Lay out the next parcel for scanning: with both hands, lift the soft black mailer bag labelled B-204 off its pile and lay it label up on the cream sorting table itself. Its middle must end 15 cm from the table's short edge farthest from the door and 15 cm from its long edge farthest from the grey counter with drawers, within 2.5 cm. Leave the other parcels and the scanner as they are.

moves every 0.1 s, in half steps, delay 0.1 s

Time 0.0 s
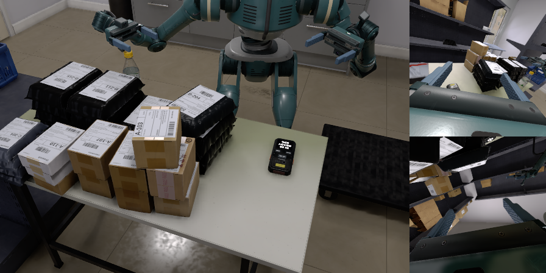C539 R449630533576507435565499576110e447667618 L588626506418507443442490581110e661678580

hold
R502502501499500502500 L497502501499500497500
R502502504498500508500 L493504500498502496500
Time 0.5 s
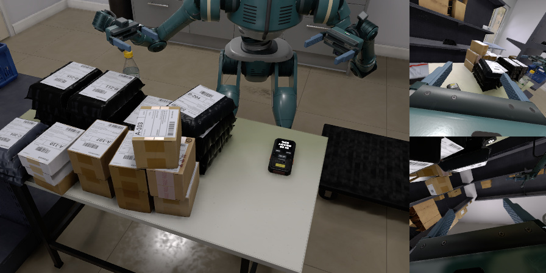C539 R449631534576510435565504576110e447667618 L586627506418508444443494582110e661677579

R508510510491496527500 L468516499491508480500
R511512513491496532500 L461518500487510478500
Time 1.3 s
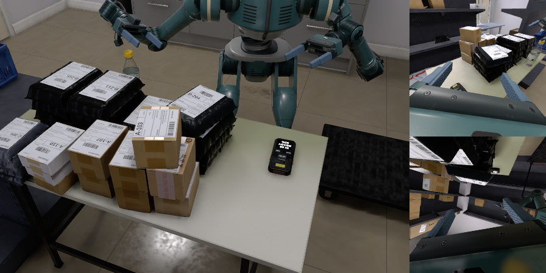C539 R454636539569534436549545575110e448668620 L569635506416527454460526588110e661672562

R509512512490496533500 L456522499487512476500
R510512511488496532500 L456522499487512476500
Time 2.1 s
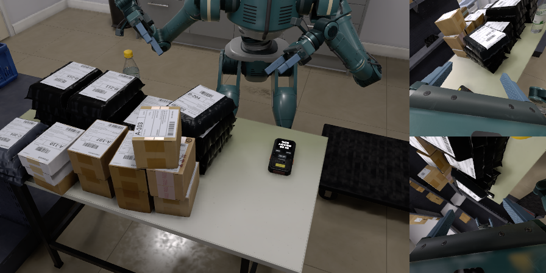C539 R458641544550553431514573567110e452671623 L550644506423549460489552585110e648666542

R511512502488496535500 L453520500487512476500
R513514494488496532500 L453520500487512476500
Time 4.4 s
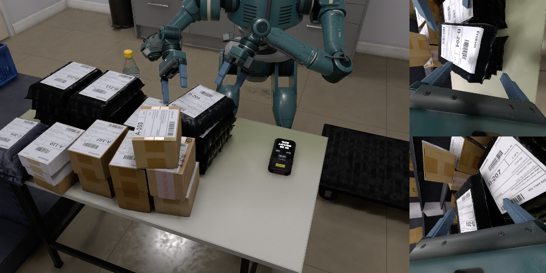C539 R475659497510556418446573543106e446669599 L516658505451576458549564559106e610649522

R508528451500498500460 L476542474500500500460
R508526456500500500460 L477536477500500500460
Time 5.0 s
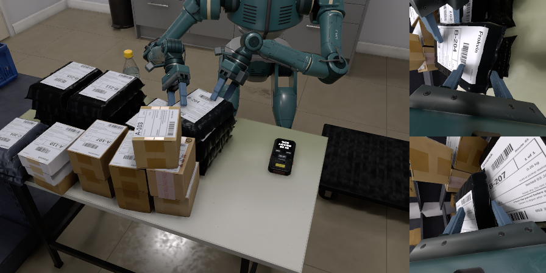C539 R479666485510556418446573543052e450672590 L509666498451576458549564559052e607650523

R510500494498500499490 L493498491500500500490
R504496498500500500490 L497494498500500500490
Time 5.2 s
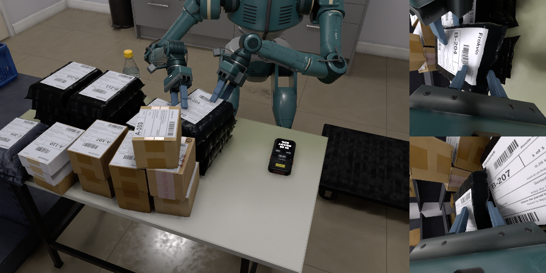C539 R480666484510556418446573543035e451672589 L508666496451576458549564559048e606650523

R502492501500498500490 L497490501500500500490
R502490501500498500490 L497488501499500502490
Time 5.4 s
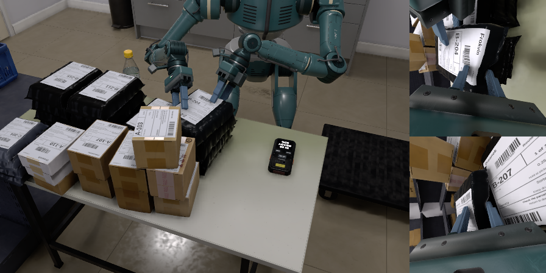C539 R480666484510556418446572543031e450672589 L508666496451576458550564559036e606649523

R502490501498500499490 L497492501499500502490
R502494501500500500490 L500496500502500501490
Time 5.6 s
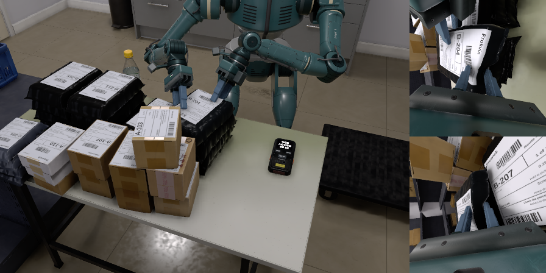C539 R480665484510556418446573543024e450672589 L508665496451576457549564559029e606649523

R502498501501500498490 L500498500502500501490
R502500501501500498490 L500500500500500500490
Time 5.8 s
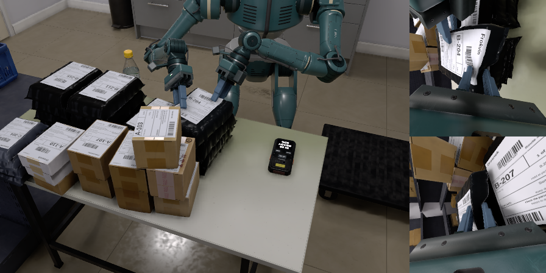C539 R480664484510556418446572543018e450672588 L508664496451576458549564559022e605649523

R502500501498500499491 L500500500499500502490
R502500501500500500492 L499500502500500500491
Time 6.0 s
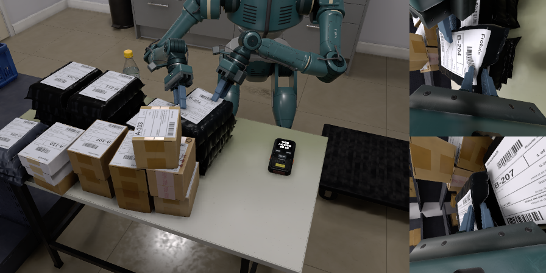C539 R481665484510556418447573543013e450672588 L508664496451576458549564559016e606649523

R500500500500500500500 L500500500500500500492
hold
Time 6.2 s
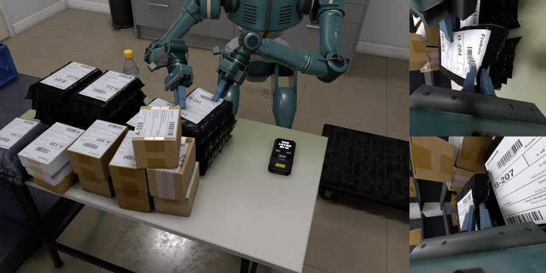C539 R481664484510556418446573543011e450672588 L508664496451576458549564559011e605649523

R500500500 L500500500
hold
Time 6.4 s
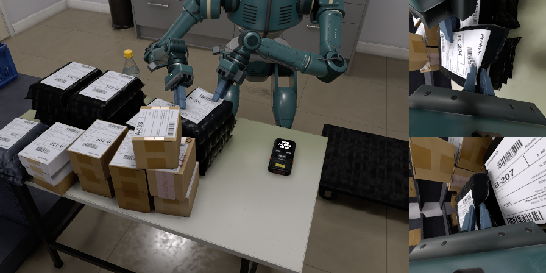C539 R481665484510556418446573543011e450672588 L508664496451576458549564559011e606649523

hold
R500500500500500500490 L500500500500502500490
hold
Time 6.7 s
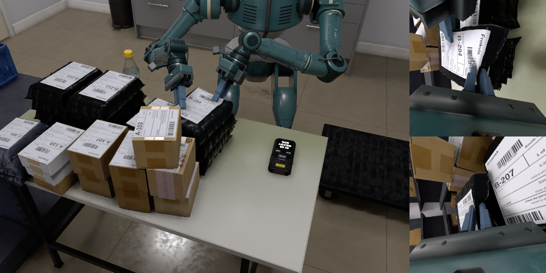C539 R481665484510556418446573543008e450672588 L508664496451576458549564559006e606649523

R500500500500500500497 L500500500500500500497
hold
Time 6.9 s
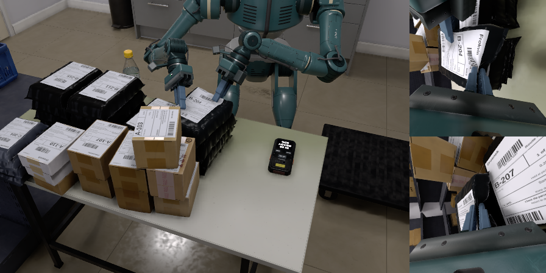C539 R481665484510556418446573543010e450672588 L508664496451576458549564559006e606648523

hold
L500502500500500500506
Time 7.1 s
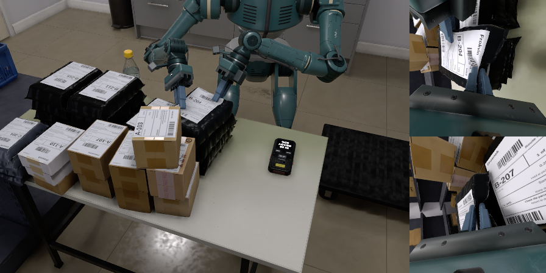C539 R481665484510556418446573543009e450672588 L508664497451576458549564559009e606648523

R500500500500500500496
hold
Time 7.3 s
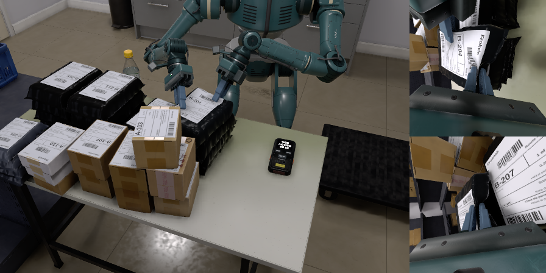C539 R481665484510556418446573543009e450672588 L508664497451576458549564559009e606649523

hold
R500500500500500500504
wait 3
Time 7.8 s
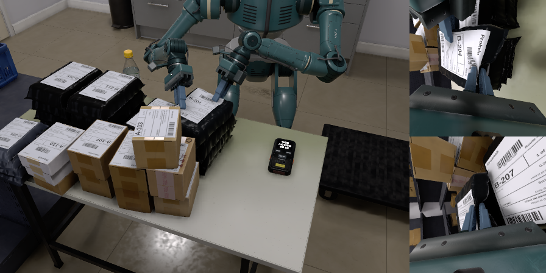C539 R481665484510556418446573543009e450672588 L508664497451576458549564559008e606649523

hold
hold
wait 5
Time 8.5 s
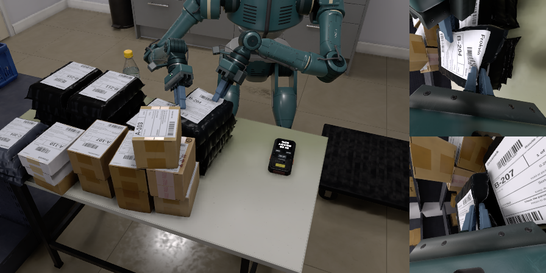C539 R481665484510556418446573543009e450672588 L508664497451576458549564559008e606649523

hold
hold
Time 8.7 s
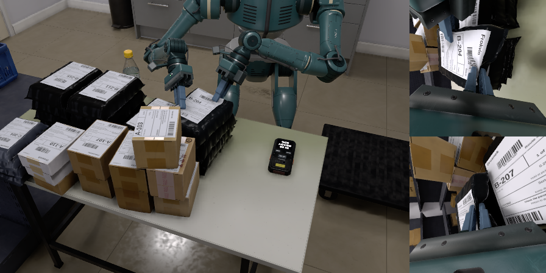C539 R481665484510556418446573543009e450672588 L508664497451576458549564559008e606649523

hold
hold
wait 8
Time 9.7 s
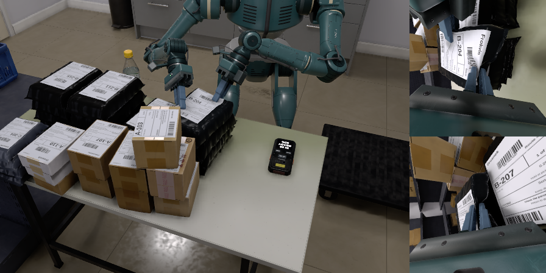C539 R481665484510556418446573543009e450672588 L508664497451576458549564559008e606649523

hold
hold
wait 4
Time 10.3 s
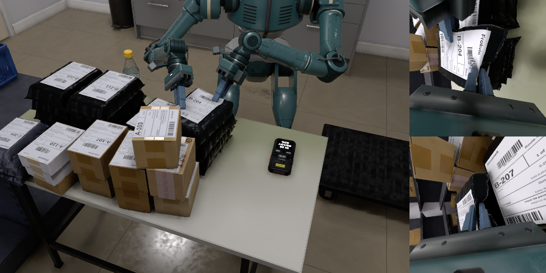C539 R481665484510556418446573543009e450672588 L508664497451576458549564559008e606649523

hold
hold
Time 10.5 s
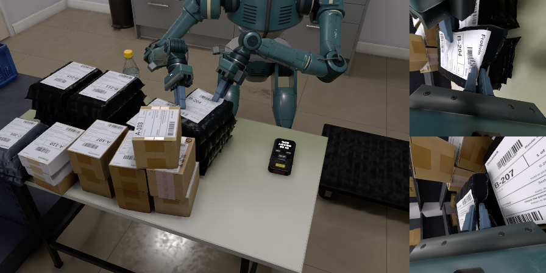C539 R481665484510556418446573543009e450672588 L508664497451576458549564559008e606649523

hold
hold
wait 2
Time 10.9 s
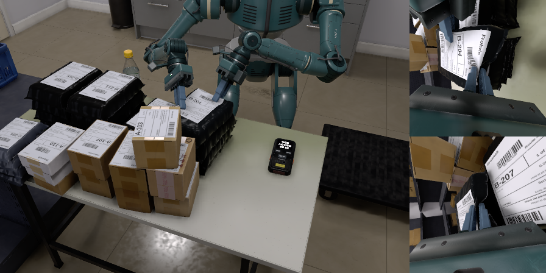C539 R481665484510556418446573543009e450672588 L508664497451576458549564559008e606649523

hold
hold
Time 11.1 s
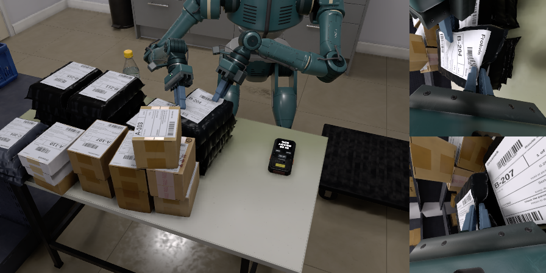C539 R481665484510556418446573543009e450672588 L508664497451576458549564559008e606649523

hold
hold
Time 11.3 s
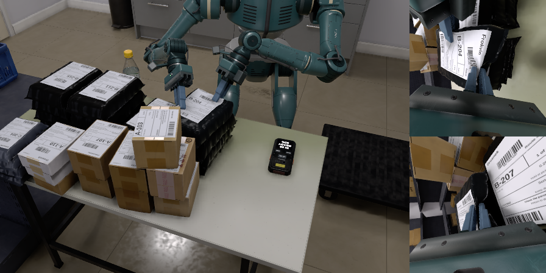C539 R481665484510556418446573543009e450672588 L508664496451576458549564559008e606649523

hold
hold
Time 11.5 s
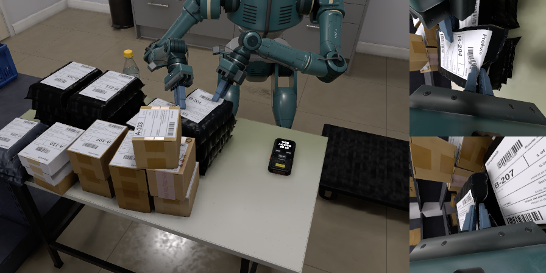C539 R481665484510556418446573543008e450672588 L508664496451576458549564559008e606649523

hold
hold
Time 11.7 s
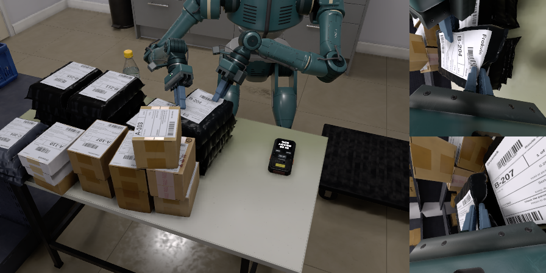C539 R480664484510556418446573543008e450672588 L508664496451576458549564559008e606649523

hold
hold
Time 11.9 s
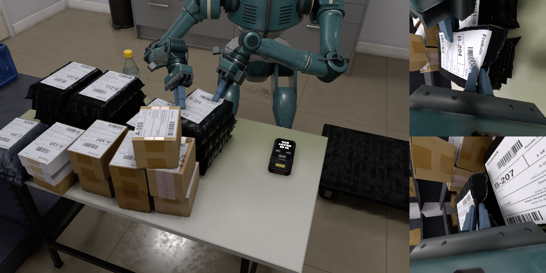C539 R480664484510556418446573543008e450672588 L508664496451576458549564559008e606649523

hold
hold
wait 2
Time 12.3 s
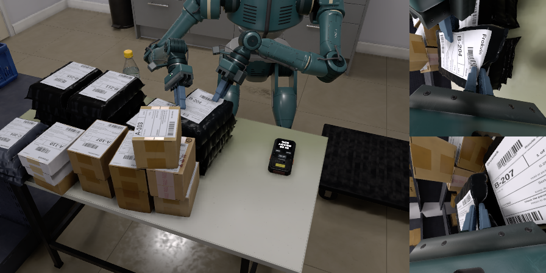C539 R481665484510556418446573543008e450672588 L508664496451576458549564559008e606649523

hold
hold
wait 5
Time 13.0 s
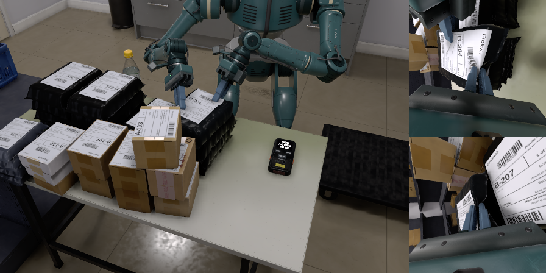C539 R481665484510556418446573543008e450672588 L508664496451576458549564559008e606649523

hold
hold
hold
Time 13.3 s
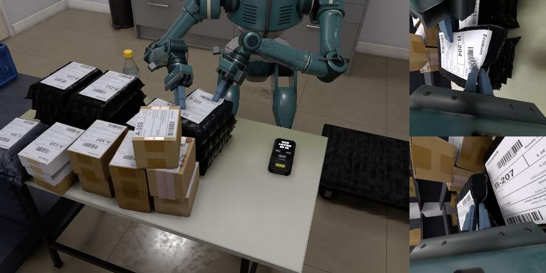C539 R481665484510556418446573543008e450672588 L508664497451576458549564559008e606649523

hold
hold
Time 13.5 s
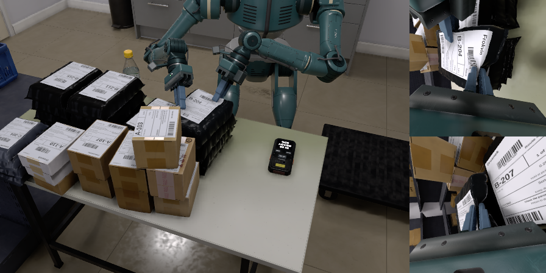C539 R481665484510556418446573543008e450672588 L508664497451576458549564559008e606649523

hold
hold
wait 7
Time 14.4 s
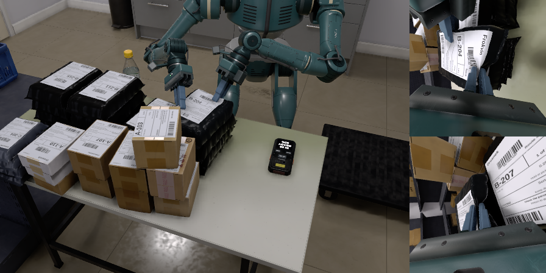C539 R480665484510556418446573543008e450672588 L508664497451576458549564559008e606649523

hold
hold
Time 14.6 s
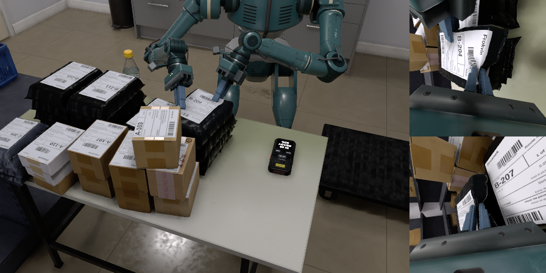C539 R481665484510556418446573543008e450672588 L508664496451576458549564559007e606649523

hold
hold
L498500499
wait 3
R502500501500500500504
hold
hold
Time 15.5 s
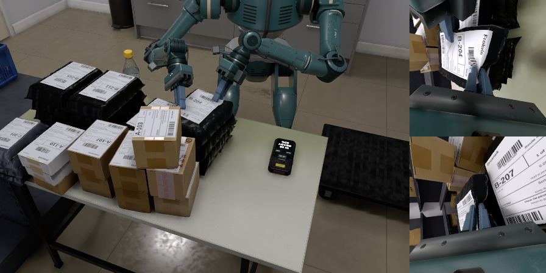C539 R481664484510556418446573543007e450672588 L508664496451576458549564559007e605648522

hold
hold
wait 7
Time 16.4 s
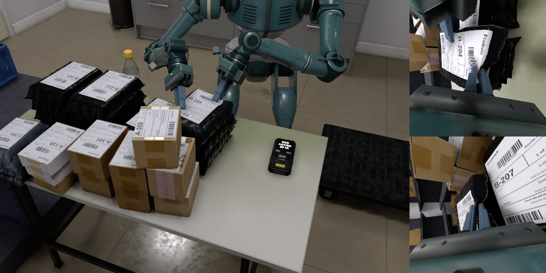C539 R481664484510556418446572543007e450672588 L508664496451576458549564559007e605648523

hold
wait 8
R507488504e506504494 L507488504
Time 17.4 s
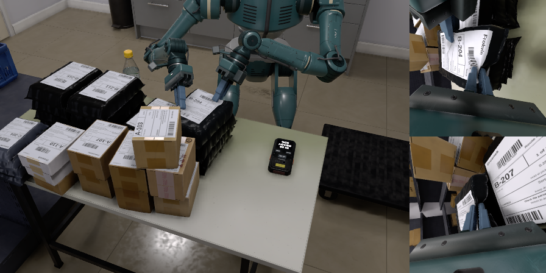C539 R481665484510556418446572543007e450672588 L508664496451576458549564559007e605648523

R515474509 L515474509
R528456516 L525456517e513492494
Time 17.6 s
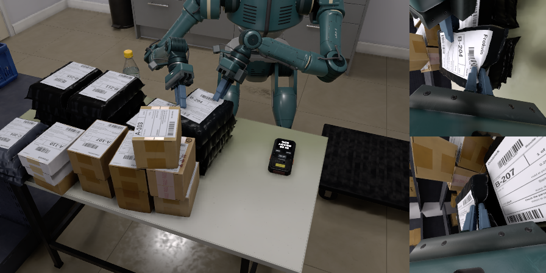C539 R483661485510556418446572543007e451672587 L510661498451577458549564559007e606648522

R535446519 L531446518e516488493
R540446515 L538446514e521486492
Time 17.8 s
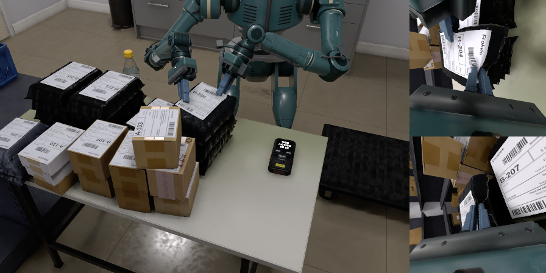C539 R487655487510556418446572543007e451671584 L514655500451576458549564559007e608647521

R543456502500502500500 L542454499499502502500
R551478477502504501500 L549474476498504503500
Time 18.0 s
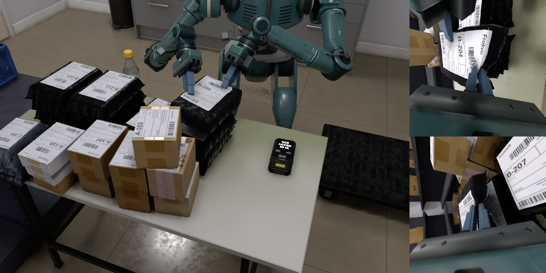C539 R490652487509556418446572543007e452670578 L517652500451576458549564559007e611645520

R561494452501506503500 L561492448496504502500
R568508433501506505500 L568508429496504502500
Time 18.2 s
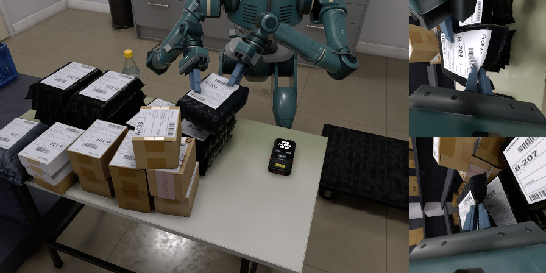C539 R496651483507557418446571545007e457670570 L523651495450576458550565558007e617645520

R572514426501506505500e554490421 L570514421496506502500
R571518424501506505500e539470423 L572518417495506504500
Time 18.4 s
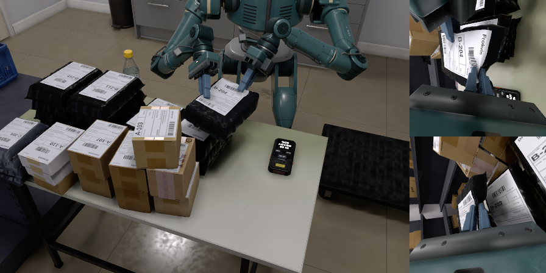C539 R505653473503558419446569548007e463669561 L533653484449575458551566555007e625646521

R567518426501508505500e530458427 L570518418495506504500
R567520426501508505500e525444426 L570518418495506504500
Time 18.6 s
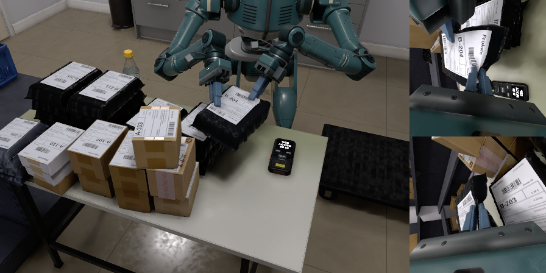C539 R511655467500559419446568550007e466665553 L538655478447574458551567554007e632646522

R566520425502506504500e524436428 L570518418496506502500
R558526423502506504500e530436434 L563524417496504502500
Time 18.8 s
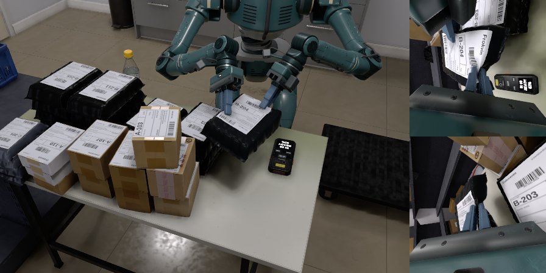C539 R518657459496559420446566552007e469658546 L546657469446573459552568552007e637646524

R547532421502508504500e541446443 L549532417493504503500
R526546420501508505500e543458456 L530544415493506503500
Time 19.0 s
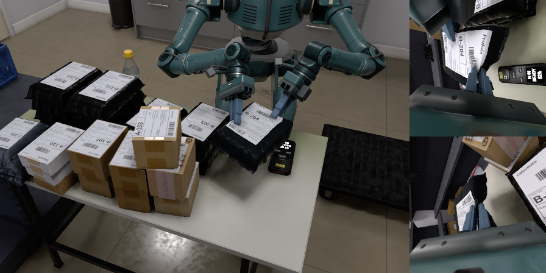C539 R524661449492560421446564555007e473652539 L552661458444572458552569550007e639647525

R507556418503508507500e541468466 L512554414495506504500
R495564418504508505500e546474469 L498560413495506504500
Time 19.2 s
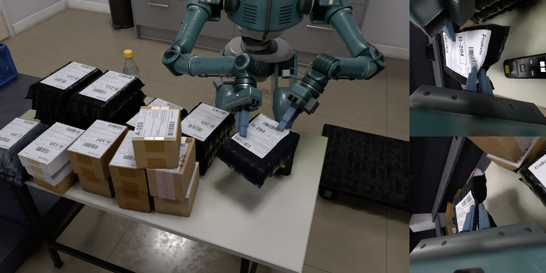C539 R525667440488561422446562557007e478648536 L553668449442571459553571548007e637647524

R494566420504508505500e552468468 L496564414495506501500
R494566424502508504500e554458467 L497562419495506501500
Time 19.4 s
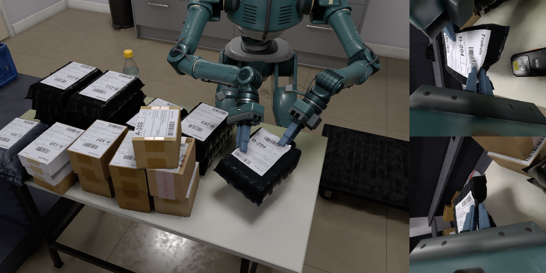C539 R525673434485562423447560559007e483645532 L553673442441570459553571546007e631647523

R491560432502508504500e564458471 L495560430496504502500
R492554451e556472480 L497554450496502502500
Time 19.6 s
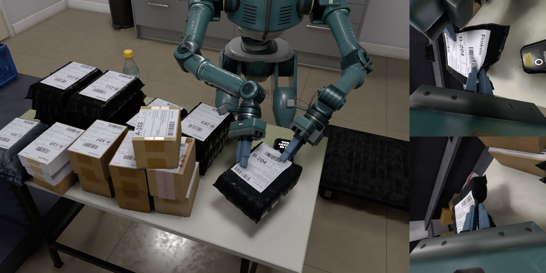C539 R524679427481562424447559561007e490640529 L553679434440569460553572544007e624646521

R494548471502502501500e544486489 L497548470
R495546485500502500500e535498493 L497544486497502501500
